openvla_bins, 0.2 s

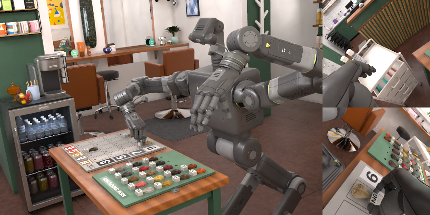R -92 157 1595, 8 96 25, 52 18 -83, 12, tips 15 28 124, 15 64 126, 6 45 62, -10 43 56, -22 42 50. L 133 33 930, 8 96 26, 84 -20 50, 96, tips 15 12 123, 21 -106 124, 4 -106 125, -13 -107 122, -28 -104 102. Base. Camera 1430, -8 -96 -26

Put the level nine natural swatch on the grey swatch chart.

128 127 127 128 128 128 38 128 127 128 128 130 128 128 128 128 128 128 128 128 128 128 128 128 128 128 128 128 255 128 128 128 128 128 128 128 128 128 128 128 128 128 128 128 128 128 128
